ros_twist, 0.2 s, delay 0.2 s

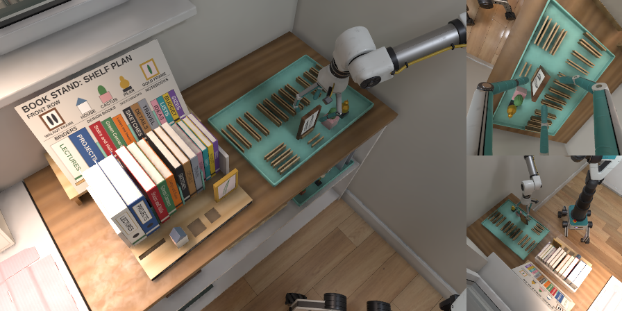R 327 -604 160, 17 -13 -98, 75 -63 21, 76, tips 0 -45 200, 39 22 199, -39 22 200. Base. Camera 456 119 1007, 9 -51 -85, -99 -17 0

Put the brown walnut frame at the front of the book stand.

twist: {linear: {x: -0.003, y: -0.003, z: -0.013}, angular: {x: 0.00, y: 0.00, z: 0.00}}
gripper: {position: 0.077}
thumb: {thumb_x: 0.000, thumb_y: 0.000, thumb_z: 0.000}
index: {index_x: 0.000, index_y: 0.000, index_z: 0.000}
middle: {middle_x: 0.000, middle_y: 0.000, middle_z: 0.000}
cmd_vel: {linear: {x: 0.000, y: 0.000}, angular: {z: 0.00}}
